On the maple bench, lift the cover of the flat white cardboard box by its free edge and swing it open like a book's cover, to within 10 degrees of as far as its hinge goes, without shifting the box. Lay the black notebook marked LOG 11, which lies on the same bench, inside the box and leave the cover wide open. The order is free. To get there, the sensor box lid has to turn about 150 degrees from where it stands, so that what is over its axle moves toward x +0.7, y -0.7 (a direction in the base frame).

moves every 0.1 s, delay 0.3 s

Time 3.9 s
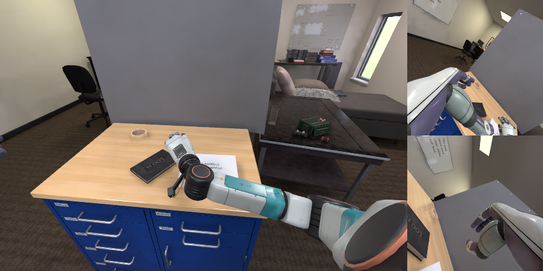C531 R476596376495557582452426548027t515527622i521569623m504568623r488569620l472572608e570597303 L411540305564526572576491435093t515510622i521397619m504395623r487394619l472399598e386580194

R529522485488515510500e504510478
R526519486490513508500e506507481
R523516488492511507500e505506483
R520514489493509505500
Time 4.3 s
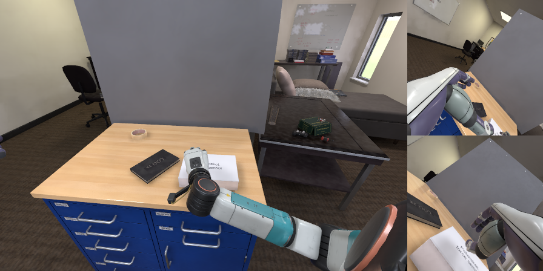C531 R488607370501572569481432571027t515527622i521569623m504568623r488569620l472572608e570603293 L411540305564526572576491435093t515510622i521397619m504395623r487394619l472399598e386580194

R516510491494507504500
R513508493496506503500
R509506495497505502500
R505503497498503501500
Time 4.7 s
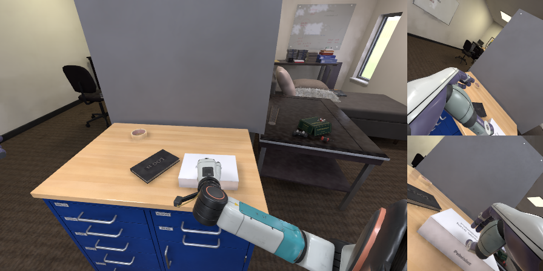C531 R499614364503580559499441580027t515527622i521569623m504568623r488569620l472572608e573606285 L411540305564526572576491435093t515510622i521397619m504395623r487394619l472399598e386580194

R503501498
hold
hold
hold
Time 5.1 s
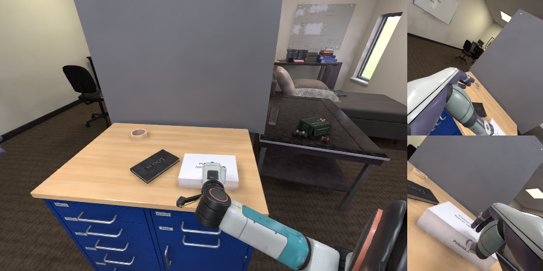C531 R502617362504583556506444583027t515527622i521569623m504568623r488569620l472572608e574607282 L411540305564526572576491435093t515510622i521397619m504395623r487394619l472399598e386580194

R499508506501501500500
R498515511
R498513512
R499508510501500500500
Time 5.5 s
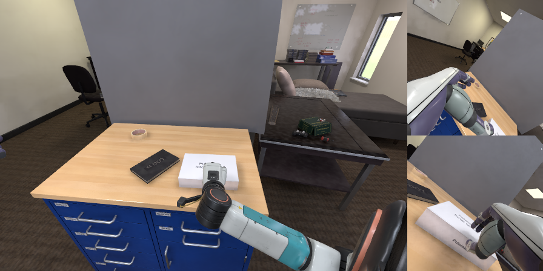C531 R502618363504582556506443582027t515527622i521569623m504568623r488569620l472572608e573607281 L411540305564526572576491435093t515510622i521397619m504395623r487394619l472399598e386580194

R500501507
R500495504 L501499499
R500491503501500500500
R500489501502500500500e501497506
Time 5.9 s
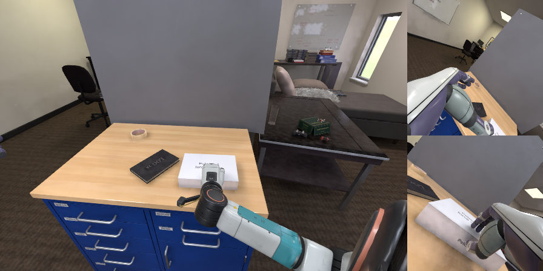C531 R501622367505582557507443582027t515527622i521569623m504568623r488569620l472572608e571608282 L411540305564526572576491435093t515510622i521397619m504395623r487394619l472399598e386580194

R500485501503500500500
R500483502504500500500
R500483505504500500500
R502484508503500499500 L500500500
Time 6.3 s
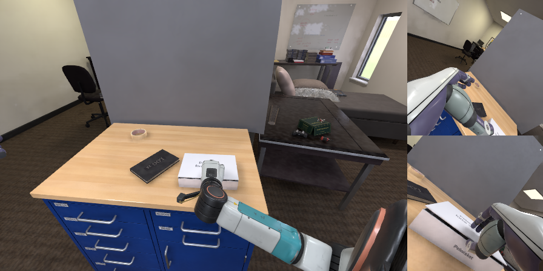C531 R501618368505581559506441580027t515526622i521569623m504568623r488569620l472572608e572607284 L411540305564526572576491435093t515510622i521397619m504395623r487394619l472399598e386580194

R502484511
R501483513
R501480515497500501500
R502477516494500501500e495490521
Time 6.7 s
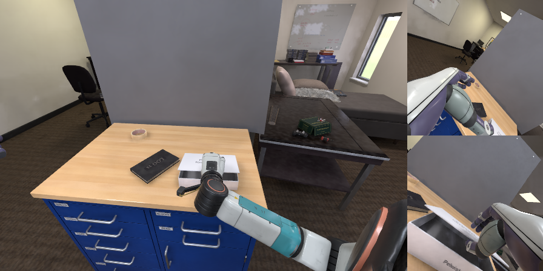C531 R502610372505578563506437577027t515526622i521569623m504568623r488569620l472572608e572606287 L411540305564526572576491435093t515510622i521397619m504395623r487394619l472399598e386580194

R502476518492500501500e494488525
R502477520492500501500
R502479521492500500500
R502480522492500500500
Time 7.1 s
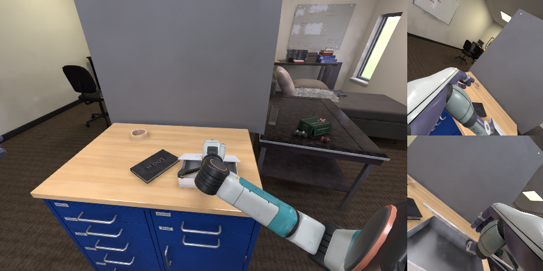C531 R502602378505581558507442581027t515526622i521569623m504568623r488569620l472572608e570604293 L411540305564526572576491435093t515510622i521397619m504395623r487394619l472399598e386580194

R502482524492500501500
R502484525491500501500
R502486527491500501500
R502489528492500501500
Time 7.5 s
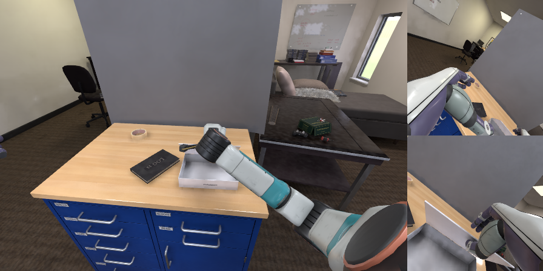C531 R503593388504588547507453588027t515526622i521569623m504568623r488569620l472572608e566598304 L411540305564526572576491435093t515510622i521397619m504395623r487394619l472399598e386580194

R503492528492500501500
R503494528492500501500t500498500i500502500m500502500r500502500l500501500
R503496529493500501500t500496500i500504500m500504500r500504500l500503500
R502500529493500500500t500498500i500502500m500502500r500502500l500501500
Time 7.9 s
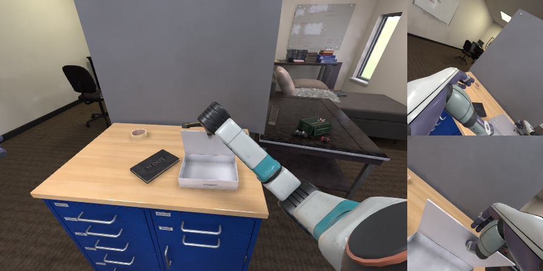C531 R504588399503594534508465594027t515526622i521569623m504568623r488569620l472572608e559592314 L411540305564526572576491435093t515510622i521397619m504395623r487394619l472399598e386580194

R502504528493500500500t500496500i500504500m500504500r500504500l500503500
R502507528493500501500t500494500i500506500m500506500r500506500l500506499
R503510527493500501500
R502513525494500501500
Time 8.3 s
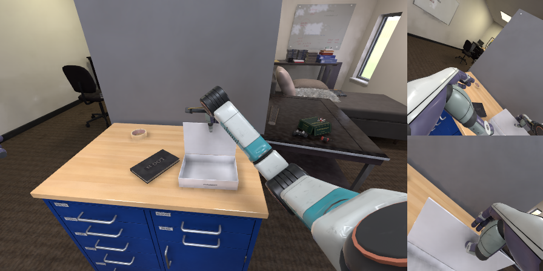C531 R505588412502597522508477597033t515523622i521572623m504571623r488572620l472574608e552586322 L411540305564526572576491435093t515510622i521397619m504395623r487394619l472399598e386580194

R502517523494500501500
R502519521493500500500
R502519519493500500500
R501520517494500501500
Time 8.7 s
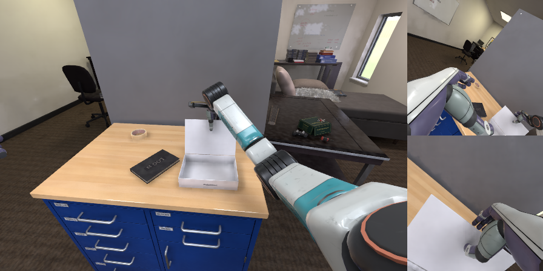C531 R506593423501599511508489599044t514518622i521578623m504577623r488578620l472580607e545579327 L411540305564526572576491435093t515510622i521397619m504395623r487394619l472399598e386580194

R501518513496500501500 L499500501
R502512509497501500500 L500500500
R501506504 L501499499
hold
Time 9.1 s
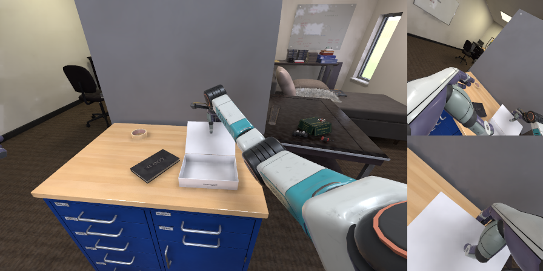C531 R507602431500600500508500600045t514518622i521578623m504577623r488578620l472580607e537572332 L411540305564526572576491435093t515510622i521397619m504395623r487394619l472399598e386580194

L500500499
hold
hold
hold
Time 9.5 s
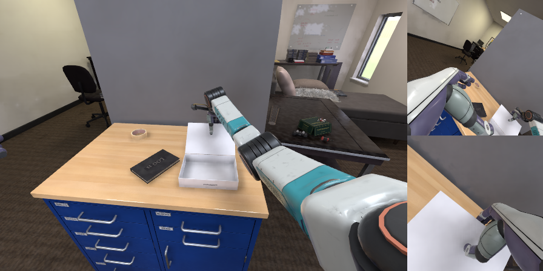C531 R507605433500600498508502600045t514518622i521578623m504577623r488578620l472580607e534569333 L411540305564526572576491435093t515510622i521397619m504395623r487394619l472399598e386580194

hold
R501499499
hold
R500499499
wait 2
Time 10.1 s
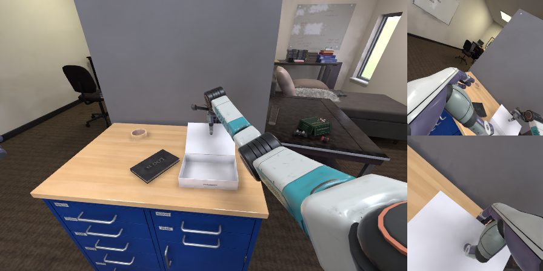C531 R507604433500600498508502600045t514518622i521578623m504577623r488578620l472580607e534569333 L411540305564526572576491435093t515510622i521397619m504395623r487394619l472399598e386580193

R501499503503500500500t501497500i500502500m500503500r500503500l500502499
R501497507506499500500t501494500i500506500m500506500r500507500l501505499
R501487507509500499500t500491500i500509500m500509500r500509500l500508498
R499476504512500499500t500489500i500509500m500511500r500511500l500508497
R493472497513497499500t500488500i500511499m500511500r500511500l500508497
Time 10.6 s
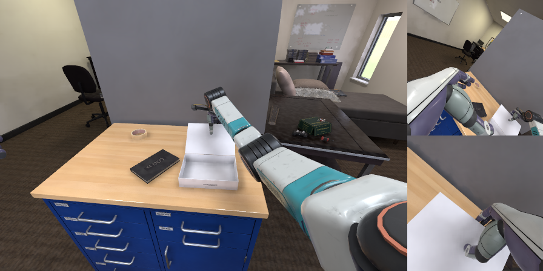C531 R507604434500600501508499600047t515516622i521579623m504579623r487579620l472581607e534570333 L411540305564526572576491435093t515510622i521397619m504395623r487394619l472399598e386580193

R486474489512493499500t500488500i500511498m500511500r500510499l500508497
R475486481509489499500t500489500i500511498m500511500r500508500l500508497e514515491
R466500475505485498500t500489500i500510497m500511500r500508500l499508496
R462508473503483498500m500508500r500509500l499506497
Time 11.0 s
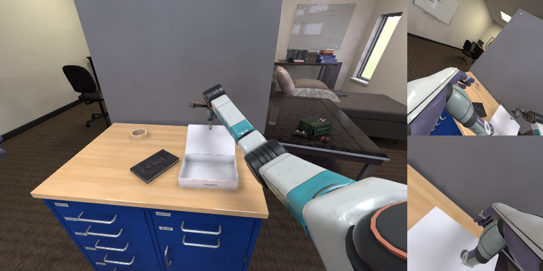C531 R505594435501598519505481598073t515503622i521592622m504592623r487593620l473591603e538573331 L411540305564526572576491435093t515510622i521397619m504395623r487394619l472399598e386580194

R461511473503482499500
R462513472503482499500l500502499
R463514472502483499500
R463516473502483498500
